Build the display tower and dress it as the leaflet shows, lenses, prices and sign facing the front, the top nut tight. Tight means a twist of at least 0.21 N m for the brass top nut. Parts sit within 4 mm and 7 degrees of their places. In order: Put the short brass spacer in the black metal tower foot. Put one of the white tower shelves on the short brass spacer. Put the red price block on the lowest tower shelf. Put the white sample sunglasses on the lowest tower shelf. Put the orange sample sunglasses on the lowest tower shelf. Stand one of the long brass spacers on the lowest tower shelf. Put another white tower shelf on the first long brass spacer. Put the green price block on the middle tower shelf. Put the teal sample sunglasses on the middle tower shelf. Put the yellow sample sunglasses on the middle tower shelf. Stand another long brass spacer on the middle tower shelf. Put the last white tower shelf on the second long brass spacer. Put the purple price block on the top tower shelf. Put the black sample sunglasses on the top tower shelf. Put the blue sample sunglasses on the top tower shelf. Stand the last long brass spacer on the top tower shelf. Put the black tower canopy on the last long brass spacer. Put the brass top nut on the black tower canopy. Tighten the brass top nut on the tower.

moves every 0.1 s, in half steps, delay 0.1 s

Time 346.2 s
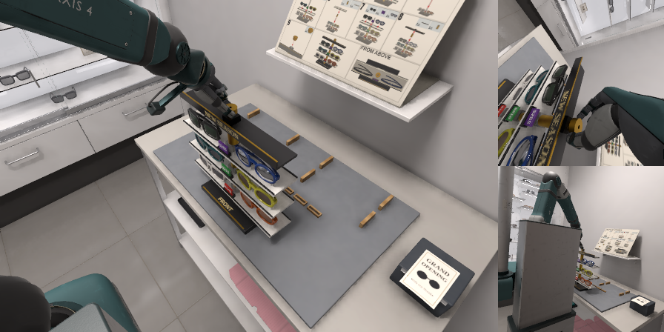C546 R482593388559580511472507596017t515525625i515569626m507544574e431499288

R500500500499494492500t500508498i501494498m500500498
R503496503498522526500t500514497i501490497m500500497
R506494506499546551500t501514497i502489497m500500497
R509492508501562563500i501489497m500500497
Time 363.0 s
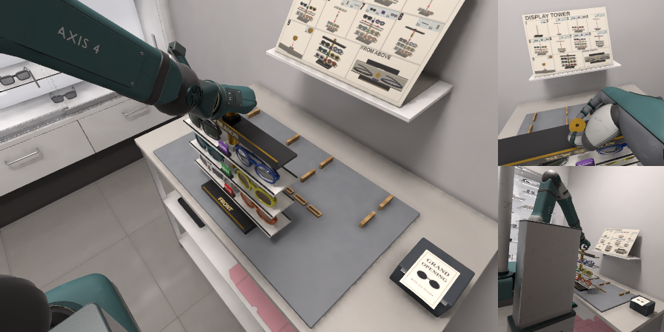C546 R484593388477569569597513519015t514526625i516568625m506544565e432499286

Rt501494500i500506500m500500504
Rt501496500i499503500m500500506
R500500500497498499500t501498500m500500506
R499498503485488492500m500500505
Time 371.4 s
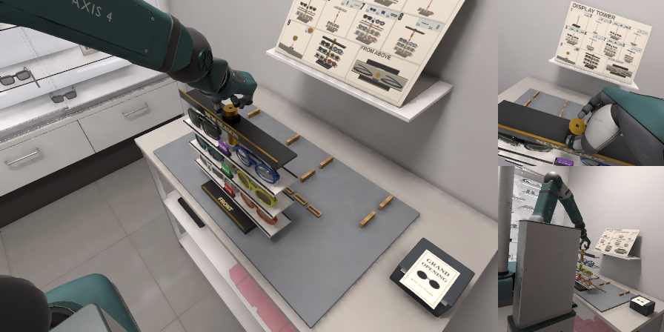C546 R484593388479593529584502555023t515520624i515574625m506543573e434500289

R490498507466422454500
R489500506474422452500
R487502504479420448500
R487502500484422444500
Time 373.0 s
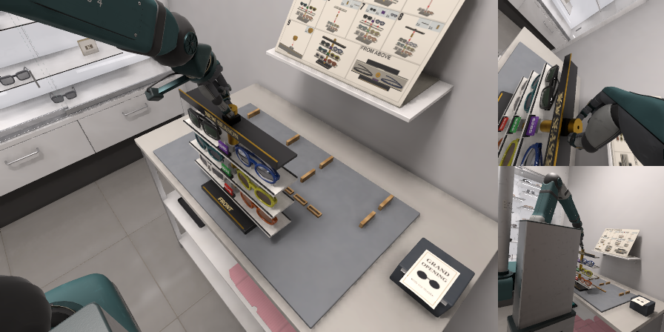C546 R483593389536593498500502600014t514525624i516565625m506543570e433500291

R512496498520580555500m500500497
R511498496525580551500
R510500493530578547500t504513497m500500497
R507502489537576545500
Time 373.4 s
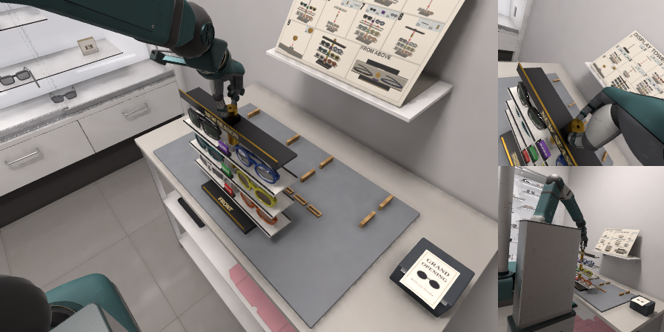C546 R484593389494600504556500583013t513526624i516565626m506543567e435501292

R505502488543574543500
R504504486549572541500m500501498
R502506487553566540500t503510498i501490497
R500506487548552533500t501503499i500496499m501500500
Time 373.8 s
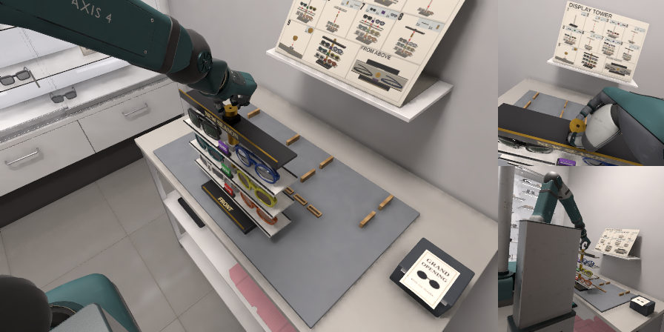C546 R484593388476587543591505541013t514526624i516565626m506544564e433499287

R499506490537536524500t500499500i500501500m500499501
R500504494521518512500t500497500i500503500
R499500496508506504500t500495500i500504500
R499500498t501493500i500507499m500500505
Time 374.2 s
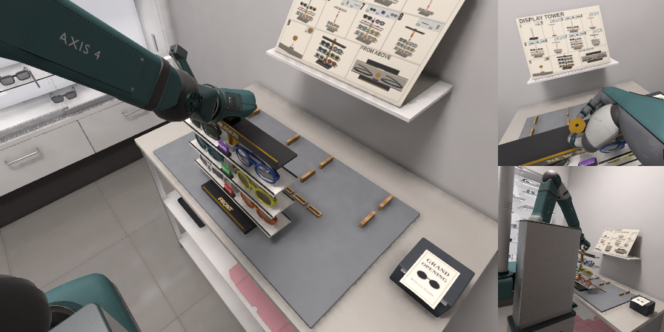C546 R484593387478567571598514517016t513524624i516568626m507543564e432499286

R500500500t502497500m500500506
Ri500503500m500500506
R500500500497498499500m500500505
R501498502487488492500
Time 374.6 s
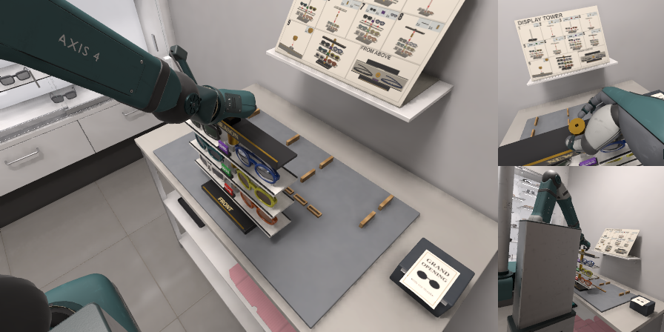C546 R484593387478566572598514517024t515520624i516574625m506543570e432499286

R500496506471474482500m500501503
R499494511457456470500
R500492513448440462500
R498494513449432460500
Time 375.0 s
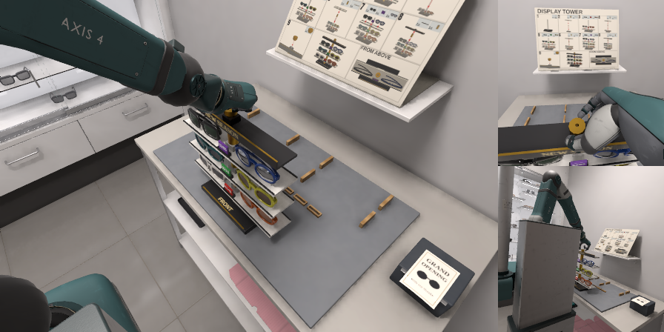C546 R484593388476582552594507533024t515520624i516574626m506544574e433499286

R494496513455428458500
R491496511461424456500
R490498507466422454500
R489500504473420450500
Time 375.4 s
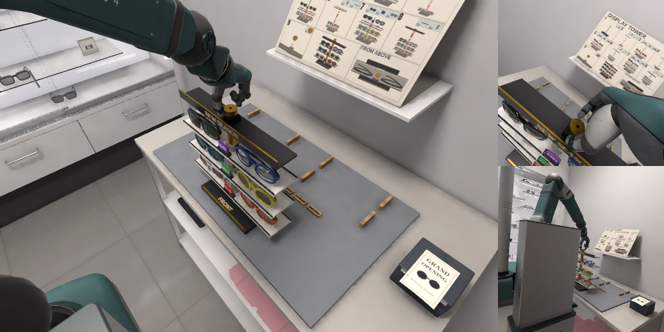C546 R484593389489599510565500576024t515520624i516574626m506544574e435500291

R488502502477420449500
R487502500482422445500
R487504498489424440500t500504500i500494500
R488506495494426435500
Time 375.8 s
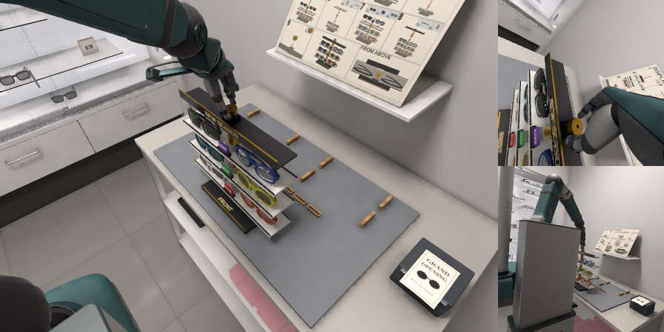C546 R483593388527596496511501599024t515520624i516574626m506544574e434500291

R487506494498430434500t500504500i500494499
R490506495501446443500t500504500i500494499
R494506496502466460500
R500502500499494492500t500501500i500499500
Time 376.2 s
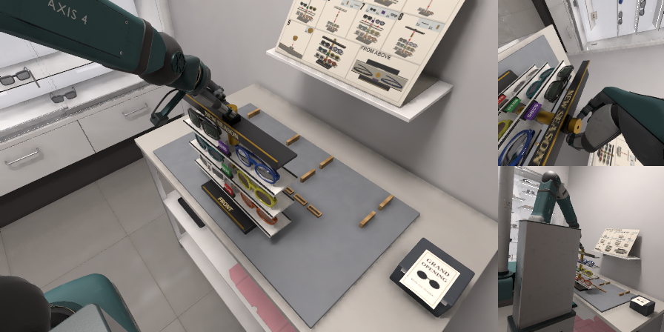C546 R482593388565574517465510593017t515524624i516567625m506544574e431499287

R503496503498520526500t500506499i501494499m500500498
R506494506498546551500t500511497i501489497m500500497
R509494508500564565500t501512497i501489497m500500497
R513494506504572566500t502513497i501488497m500500497
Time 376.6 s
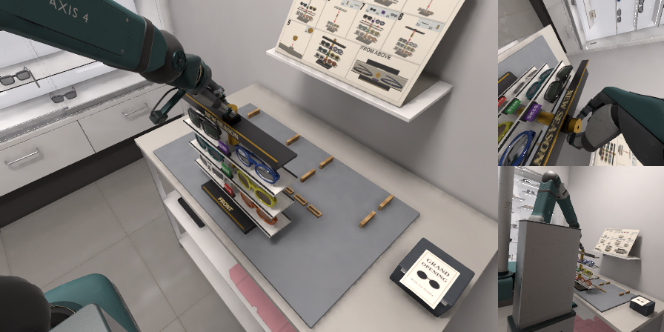C546 R482593388557582509474507596015t515525624i516566625m506544573e432499288

R512494505509576562500m500500497
R511496501516578558500m500500497
R512496498521580552500m500500497
R511498494524578549500
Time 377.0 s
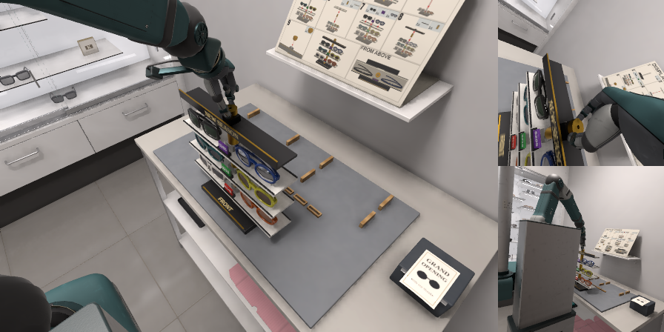C546 R483593389514599496529500596014t514525624i515565625m507544569e435501292

R510500493530578547500t503513497m500500497
R508500491537578545500
R506502487543576543500m500500497
R504504486550572543500
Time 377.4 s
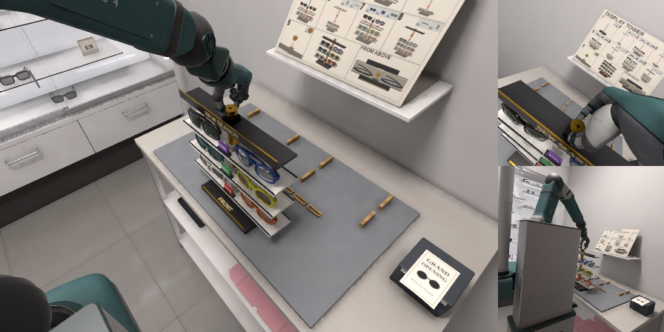C546 R484593388482596521577501564014t514526624i515565625m507544566e434500290

R502506487553566540500t502509498i501491497
R500506487546552533500t501503499i501497499m500500501
R501504489537534524500t500499500i500501500
R500504494521518512500t500497500i500503500
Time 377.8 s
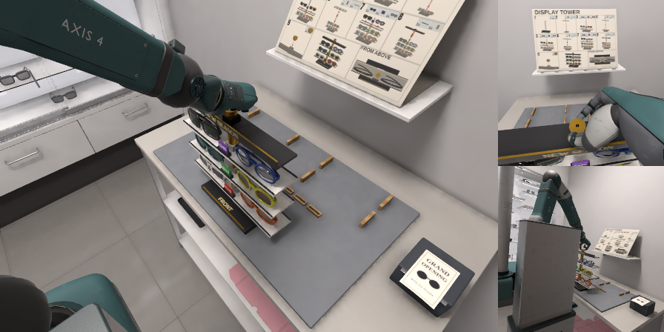C546 R484593388476574563597511523014t514526624i515566625m507544564e433499286

R499502498508506504500t500495500i500504500
R500500500t501494500i500506500m500499504
Rt501497500m500500506
R500500500497498499500i500502500m500500506
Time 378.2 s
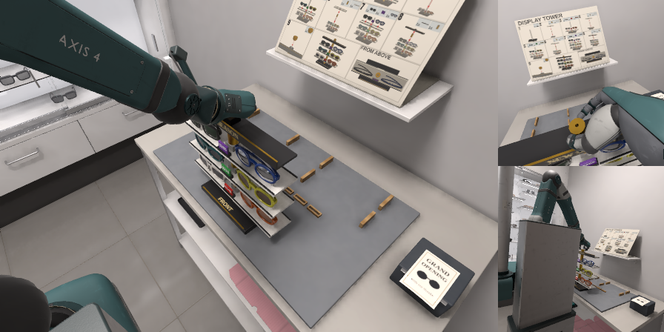C546 R484593387478566572598514517021t514521624i515571625m507544566e432499286

R501498502485488492500m500500505
R500496506471474482500
R499494511457456470500m499500502
R500494513448440462500
